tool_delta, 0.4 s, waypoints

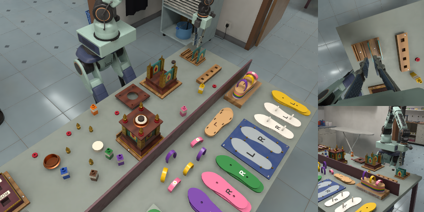R 284 835 1267, -1 100 0, 74 0 -67, 19. Base. Camera 1746, 4 75 66, 100 -6 0

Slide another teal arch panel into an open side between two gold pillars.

R516503507499501500500 B500500500
